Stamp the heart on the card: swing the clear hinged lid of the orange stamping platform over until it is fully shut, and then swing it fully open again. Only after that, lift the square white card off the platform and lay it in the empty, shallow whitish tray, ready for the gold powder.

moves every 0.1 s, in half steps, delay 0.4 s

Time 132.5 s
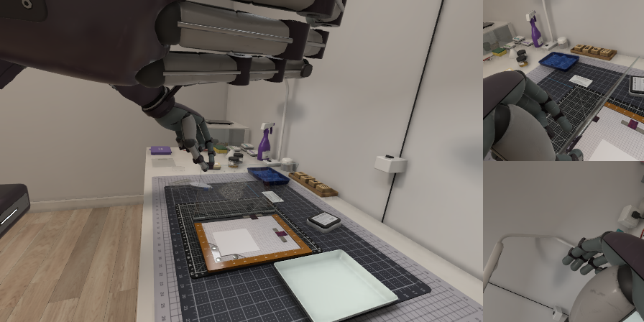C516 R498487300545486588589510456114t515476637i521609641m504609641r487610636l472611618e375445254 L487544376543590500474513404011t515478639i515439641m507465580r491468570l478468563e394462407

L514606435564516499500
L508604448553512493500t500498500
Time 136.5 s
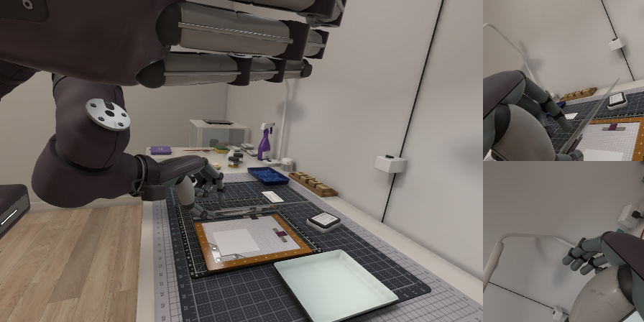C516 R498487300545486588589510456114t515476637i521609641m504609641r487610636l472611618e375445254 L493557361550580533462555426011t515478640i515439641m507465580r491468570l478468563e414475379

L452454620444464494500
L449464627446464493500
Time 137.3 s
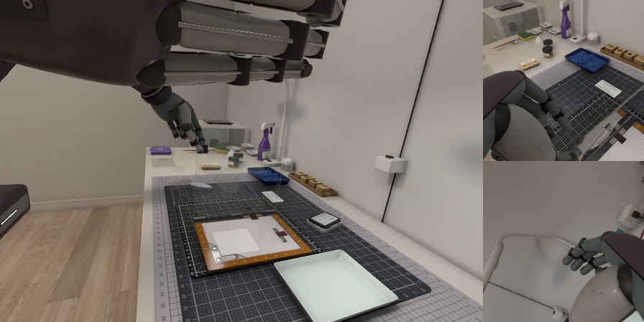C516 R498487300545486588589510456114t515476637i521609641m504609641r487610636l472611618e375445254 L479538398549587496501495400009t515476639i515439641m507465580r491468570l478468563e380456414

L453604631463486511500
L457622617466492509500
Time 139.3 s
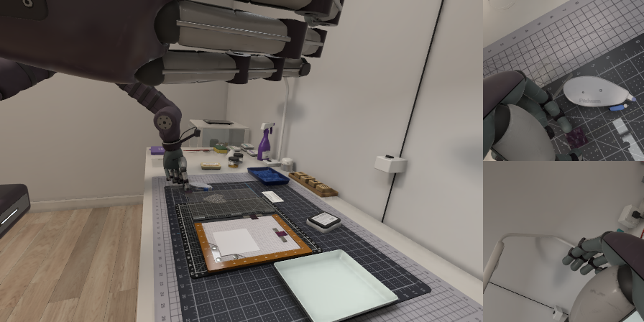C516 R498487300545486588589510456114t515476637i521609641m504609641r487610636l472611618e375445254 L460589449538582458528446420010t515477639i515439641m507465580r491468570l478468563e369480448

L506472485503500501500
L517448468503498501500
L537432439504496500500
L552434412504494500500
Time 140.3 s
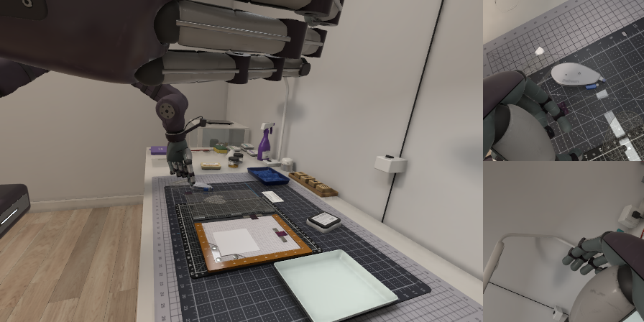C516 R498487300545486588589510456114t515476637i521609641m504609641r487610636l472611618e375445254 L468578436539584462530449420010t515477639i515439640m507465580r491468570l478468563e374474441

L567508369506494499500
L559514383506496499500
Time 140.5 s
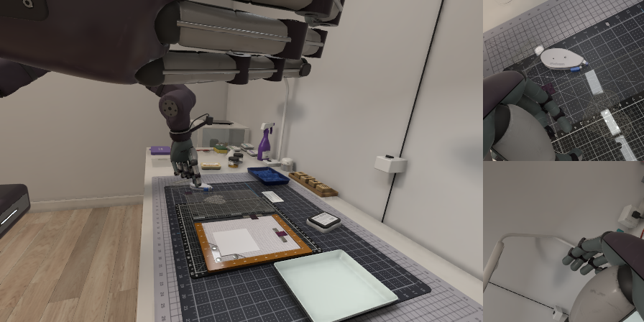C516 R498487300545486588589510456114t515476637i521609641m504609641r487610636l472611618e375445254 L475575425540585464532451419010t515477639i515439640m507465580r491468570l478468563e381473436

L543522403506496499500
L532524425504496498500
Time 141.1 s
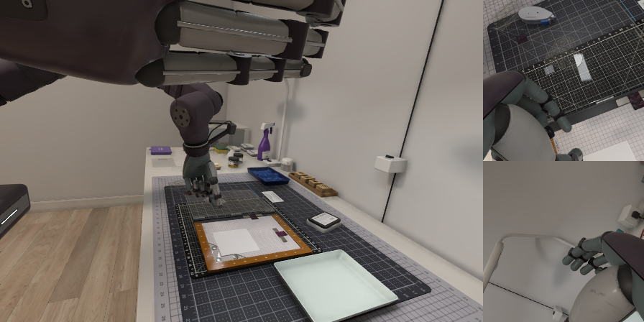C516 R498487300545486588589510456114t515476637i521609641m504609641r487610636l472611618e375445254 L493576392542586471536455418010t515477639i515439640m507465580r491468570l478468563e403479420

hold
hold
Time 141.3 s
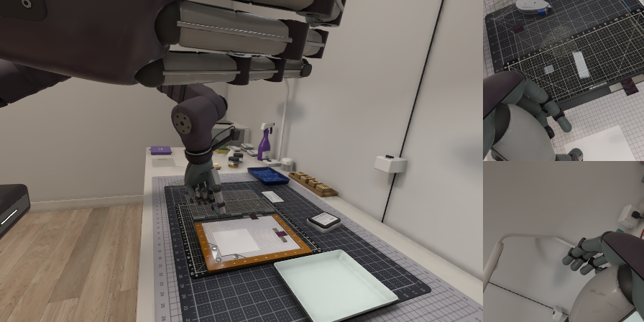C516 R498487300545486588589510456114t515476637i521609641m504609641r487610636l472611618e375445254 L494578388542586472537456418010t515477639i515439640m507465580r491468570l478468563e407481417

hold
hold
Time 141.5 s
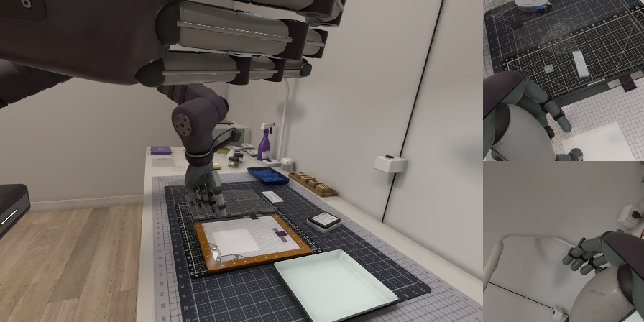C516 R498487300545486588589510456114t515476637i521609641m504609641r487610636l472611618e375445254 L495578386542586472537456418010t515477639i515439640m507465580r491468570l478468563e407482416

hold
L503516501503490496500
L506532499504482491500
L507542496503478489500
L505536497503480489500
L501528497
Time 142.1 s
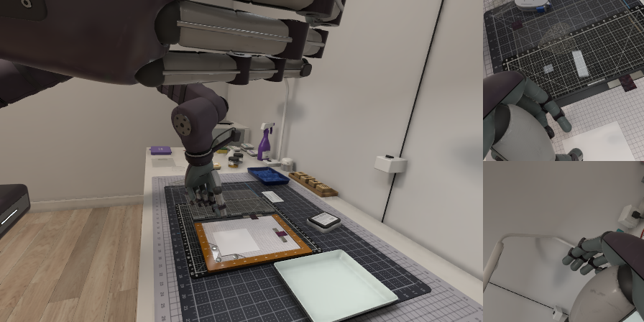C516 R498487300545486588589510456114t515476637i521609641m504609641r487610636l472611618e375445254 L495578387542586472537456418010t515477639i515439640m507465580r491468570l478468563e407481417

L499520498
L499510498500498500500
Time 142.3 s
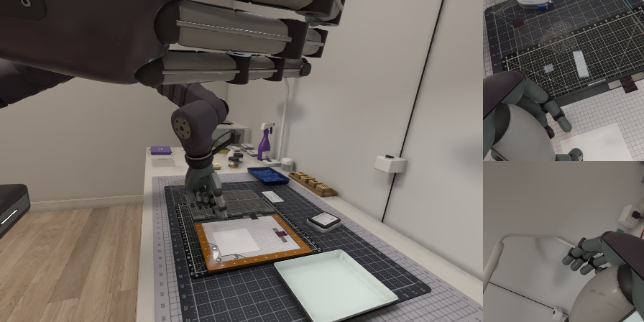C516 R498487300545486588589510456114t515476637i521609641m504609641r487610636l472611618e375445254 L496581387545586475540456420010t515477639i515439640m507465580r491468570l478468563e409482415

hold
L498500501
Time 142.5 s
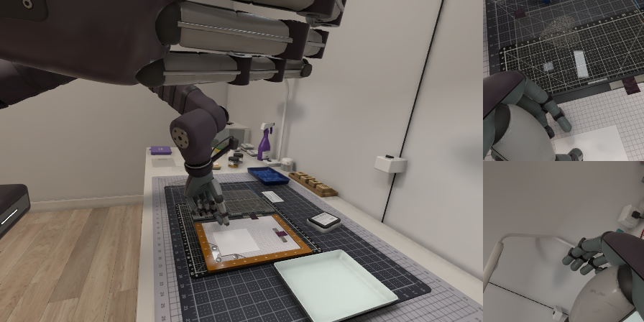C516 R498487300545486588589510456114t515476637i521609641m504609641r487610636l472611618e375445254 L497584386549584479543455422010t515477639i515439640m507465580r491468570l478468563e410484414

hold
hold
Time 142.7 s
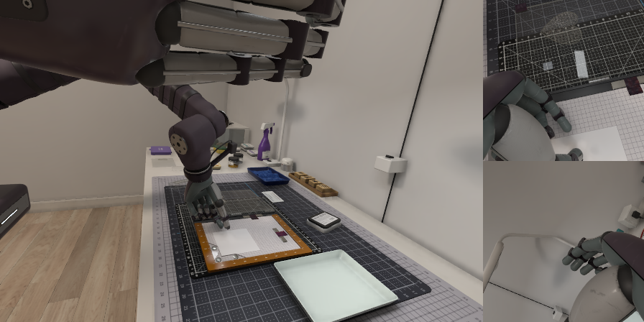C516 R498487300545486588589510456114t515476637i521609641m504609641r487610636l472611618e375445254 L497586386551584480545455423010t515477639i515439640m507465580r491468570l478468563e411484413

L500498496i499499500
L501498490
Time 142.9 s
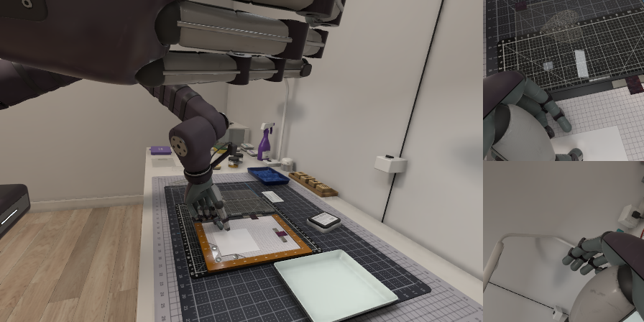C516 R498487300545486588589510456114t515476637i521609641m504609641r487610636l472611618e375445254 L497587386551584481545455423010t515477639i515439640m507465580r491468570l478468563e412485413

L502498487
L502498492499500498500
L497498499490500494500i500499501
L496498505480500488500
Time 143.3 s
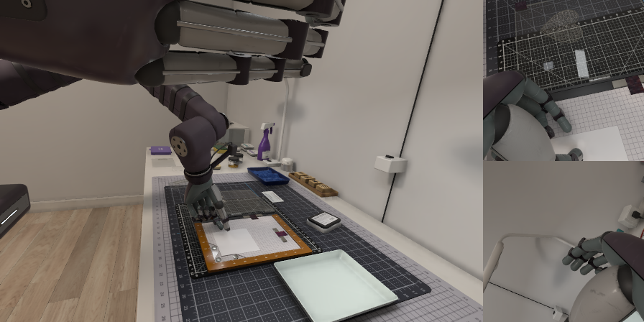C516 R498487300545486588589510456114t515476637i521609641m504609641r487610636l472611618e375445254 L497587386551584481545455423010t515477639i515439640m507465580r491468570l478468563e412485413

L493498508472500483500
L492498511470500482500
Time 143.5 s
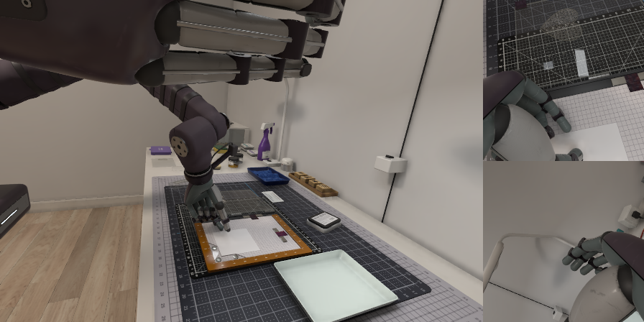C516 R498487300545486588589510456114t515476637i521609641m504609641r487610636l472611618e375445254 L497587385551584481545455423010t515477639i515439640m507465580r491468570l478468563e412485412

L492496511470500482500
L493496508470500482500
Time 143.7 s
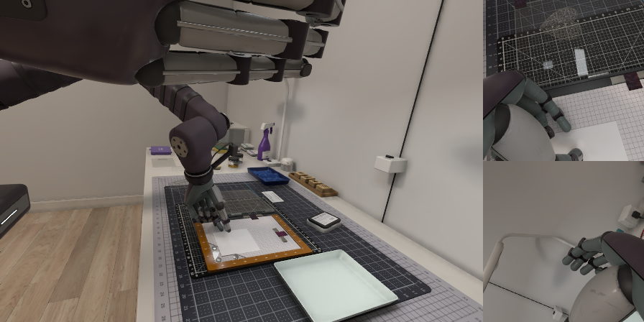C516 R498487300545486588589510456114t515476637i521609641m504609641r487610636l472611618e375445254 L498587385551583480545454423010t515477639i515438640m507465580r491468570l478468563e412485413

L493494508471500481500
L493494508471500481500i500501500
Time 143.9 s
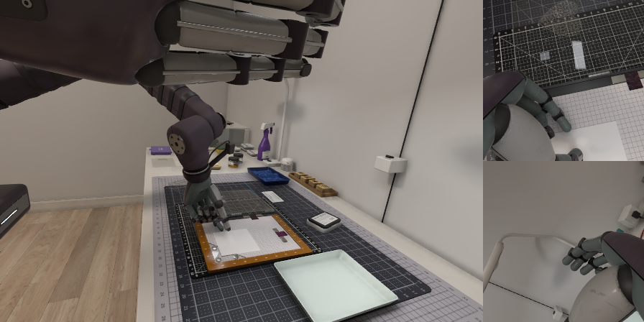C516 R498487300545486588589510456114t515476637i521609641m504609641r487610636l472611618e375445254 L497587385555579474543446427010t515477639i515438641m507465580r491468570l478468563e409485417

L493492508470500482500
L493492508470500482500
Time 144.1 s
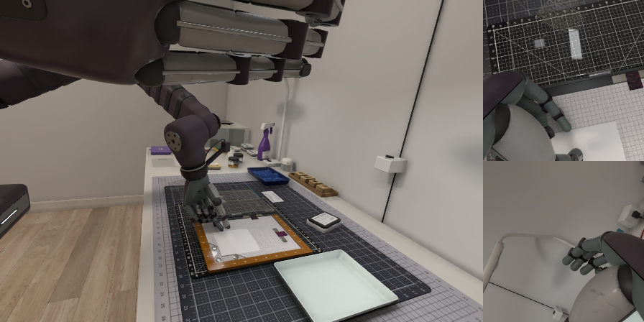C516 R498487300545486588589510456114t515476637i521609641m504609641r487610636l472611618e375445254 L497586386559574467540438432010t515477639i515438641m507465580r491468570l478468563e406484422

L495488507470502482500i500501499
L494486506470502482500
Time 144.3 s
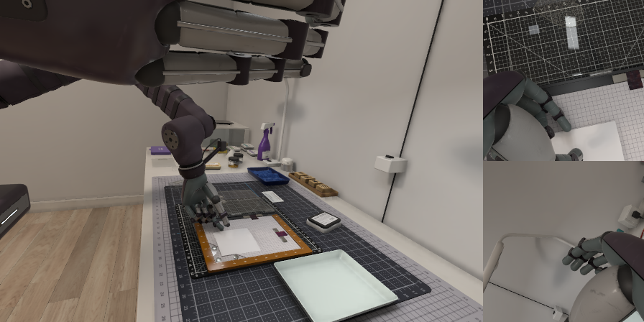C516 R498487300545486588589510456114t515476637i521609641m504609641r487610636l472611618e375445254 L497586386563567461536430438011t515477639i515437641m507465580r491468570l478468563e403485426

L496482505472500483500
L495480503472500483500
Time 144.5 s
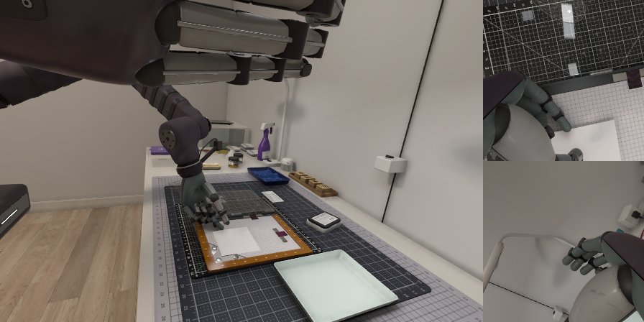C516 R498487300545486588589510456114t515476637i521609641m504609641r487610636l472611618e375445254 L497585386566561456533424444010t515477639i515438641m507465580r491468570l478468563e400485431

L496476497476500486500
L499474494480500488500
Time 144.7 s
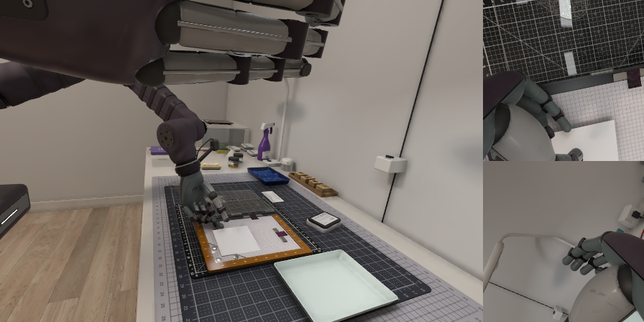C516 R498487300545486588589510456114t515476637i521609641m504609641r487610636l472611618e375445254 L496584386569553450529417452010t515477639i515438641m507465580r491468570l478468563e396487436

L503468489
L503466485
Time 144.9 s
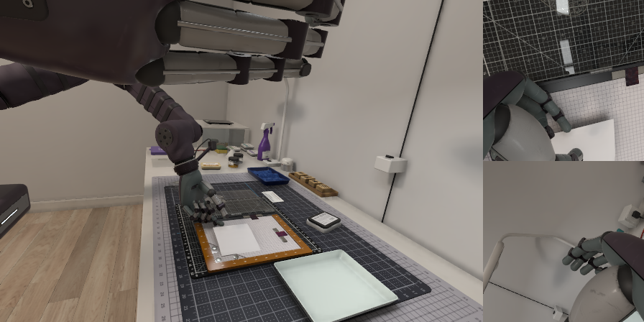C516 R498487300545486588589510456114t515476637i521609641m504609641r487610636l472611618e375445254 L496582387571545446524412459010t515477639i515439640m507465580r491468570l478468563e393490440

L505464479
L504470477502500499500
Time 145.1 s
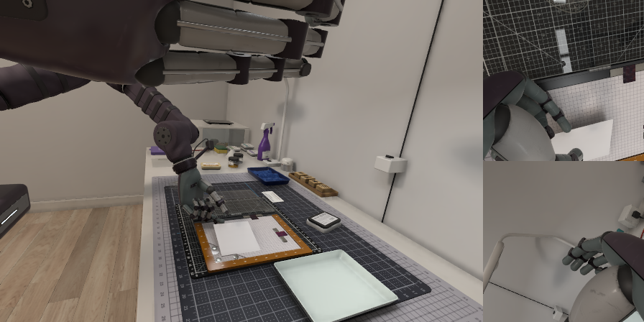C516 R498487300545486588589510456114t515476637i521609641m504609641r487610636l472611618e375445254 L496580387573538443521408466010t515477639i515439640m507465580r491468570l478468563e390492444

L505482477511500503500
L505496479523498505500
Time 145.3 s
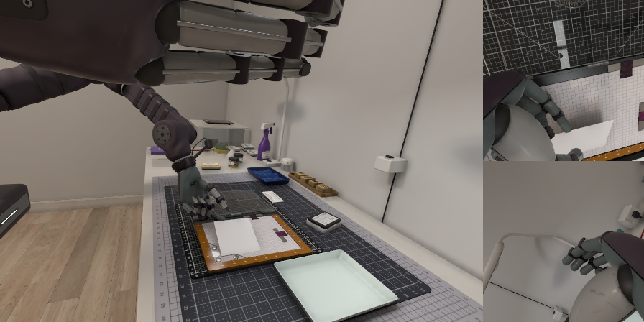C516 R498487300545486588589510456114t515476637i521609641m504609641r487610636l472611618e375445254 L496577386574533442518406470010t515477639i515439640m507465580r491468570l478468563e388494446

L503504480535498506500
L501510481540498503500
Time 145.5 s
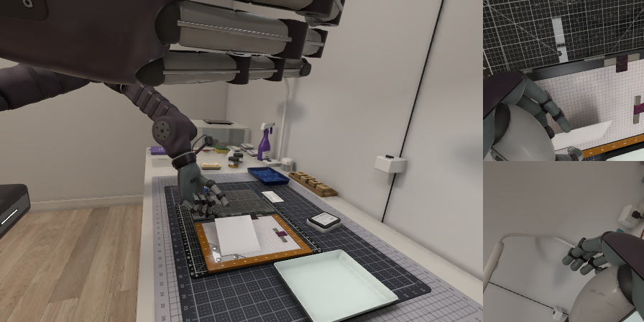C516 R498487300545486588589510456114t515476637i521609641m504609641r487610636l472611618e375445254 L497574384574533441518406470010t515477639i515439640m507465580r491468570l478468563e388492445

L499512487539498501500
L499512489536498499500
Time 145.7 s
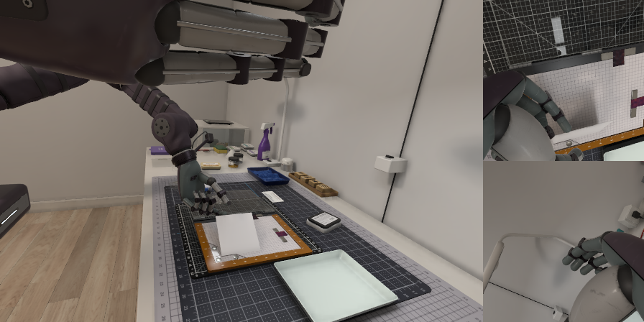C516 R498487300545486588589510456114t515476637i521609641m504609641r487610636l472611618e375445254 L497572382574534442518407469010t515477639i515439640m507465580r491468570l478468563e389490443

L500508496525498500500
hold
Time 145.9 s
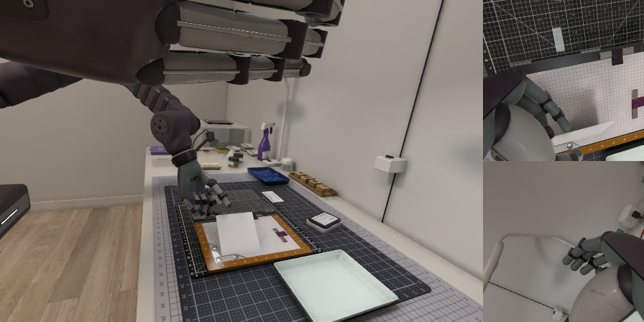C516 R498487300545486588589510456114t515476637i521609641m504609641r487610636l472611618e375445254 L498573381574540446520410461010t515477639i515439640m507465580r491468570l478468563e392485438

hold
hold
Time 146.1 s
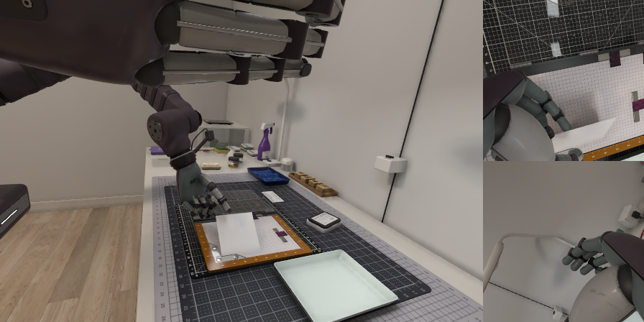C516 R498487300545486588589510456114t515476637i521609641m504609641r487610636l472611618e375445254 L498575379574547451520416450010t515477639i515439640m507465580r491468570l478468563e396480430

hold
hold
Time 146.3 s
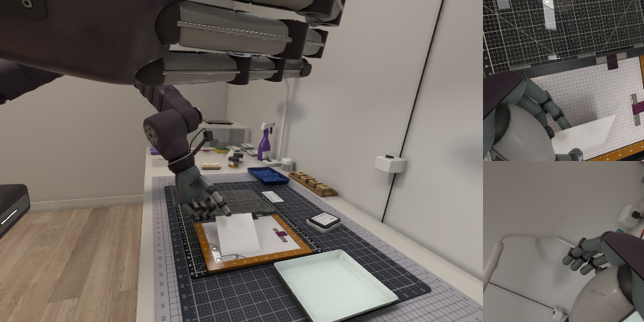C516 R498487300545486588589510456114t515476637i521609641m504609641r487610636l472611618e375445254 L498576379574550456520420443010t515477639i515439640m507465580r491468570l478468563e398477425

hold
L498500501t500496500i500504500
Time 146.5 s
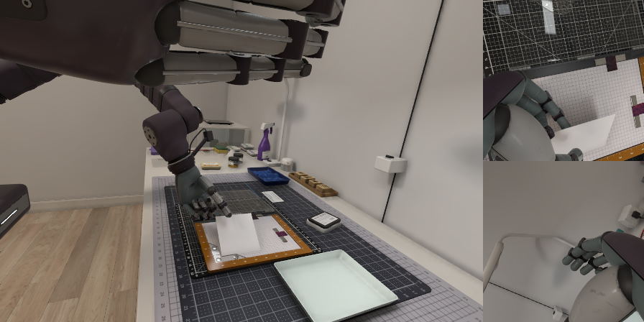C516 R498487300545486588589510456114t515476637i521609641m504609641r487610636l472611618e375445254 L498576379574552457520422441010t515477639i515439640m507465580r491468570l478468563e398477424

L496502502
L497502504i500504500
L496504505t500497500i500504500
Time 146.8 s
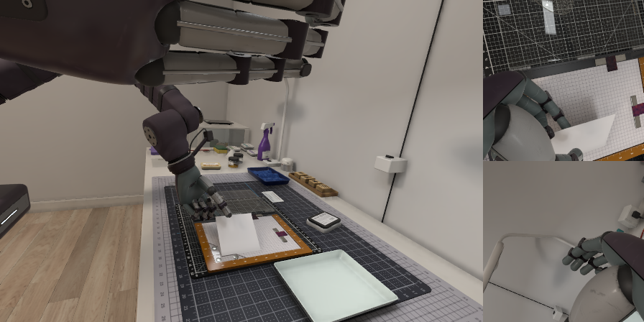C516 R498487300545486588589510456114t515476637i521609641m504609641r487610636l472611618e375445254 L498576379574552457521422441010t515477639i515439640m507465580r491468570l478468563e399477424

L496504505t500497500i500504500
L496504505i500504500
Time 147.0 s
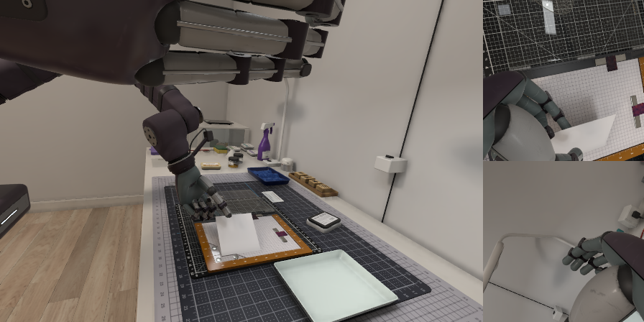C516 R498487300545486588589510456114t515476637i521609641m504609641r487610636l472611618e375445254 L498576379574552457521422441007t515475639i515441640m507465580r491468570l478468563e399477424

L497504504t500497500i500505500
L497504504t500497500i500505500
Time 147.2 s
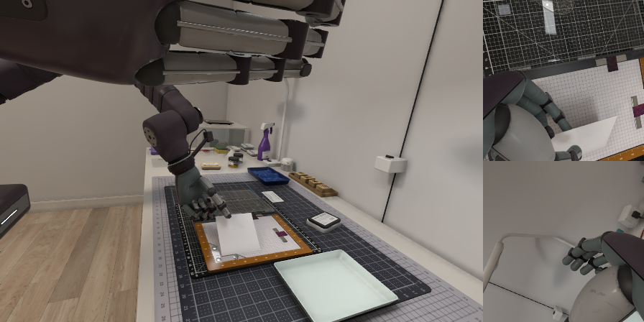C516 R498487300545486588589510456114t515476637i521609641m504609641r487610636l472611618e375445254 L498577379574552457521422441004t515473639i515443640m507465580r491468570l478468563e399477424

L497504504t500497500i500505500
L497502504t500497500i500505500
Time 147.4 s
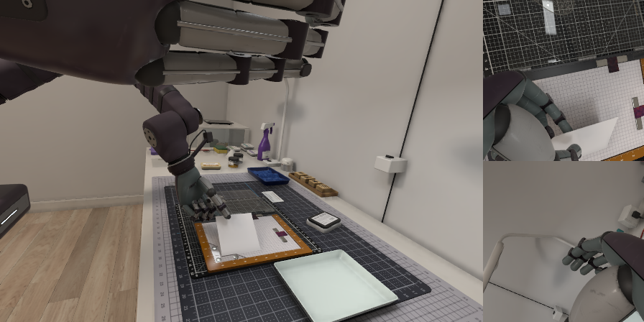C516 R498487300545486588589510456114t515476637i521609641m504609641r487610636l472611618e375445254 L498577380574552457521422441001t515471639i515445640m507465580r491468570l478468563e399477424

Lt500497500i500504500
Lt500497501i500503500
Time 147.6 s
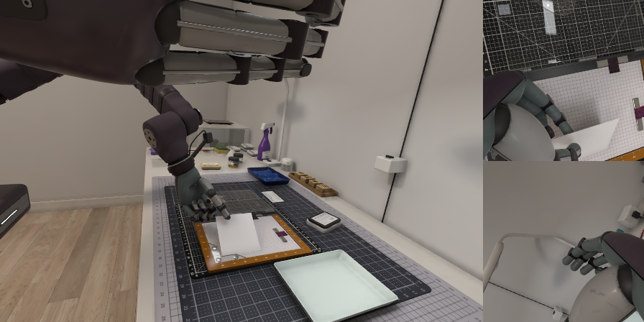C516 R498487300545486588589510456114t515476637i521609641m504609641r487610636l472611618e375445254 L498578380574552457521422441000t515470639i515448641m507465580r491468570l478468563e399477424

L496494502t500500501i500501500
L497484504t500498499i501504498m500500499r500500499l500500499
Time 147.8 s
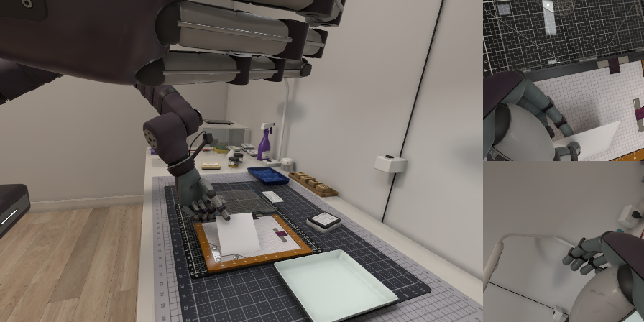C516 R498487300545486588589510456114t515476637i521609641m504609641r487610636l472611618e375445254 L498578380574552457521422441000t515468639i515451641m507465580r491468570l478468563e399478424

L499470503t500494497i501508496m500500496r500499497l500500497
L504458500t501490496i502511495r500500496
